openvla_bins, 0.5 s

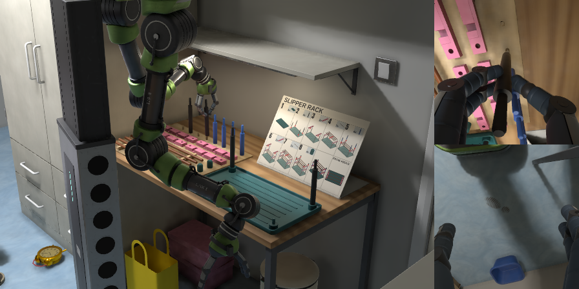R 20 394 1698, 0 92 39, 89 -18 42, 126, tips 0 -75 146, 12 74 147, -12 74 147. L -44 -143 2540, 0 92 39, 90 -18 40, 8, tips 0 12 145, 12 -13 146, -12 -13 147. Base. Camera 1007, 0 -92 -39

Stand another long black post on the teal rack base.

128 128 128 128 128 128 255 128 128 128 128 128 128 128 128 128 130 134 37 129 163 139 0 128 128 128 128 128 128 128 128 128 128 128 128
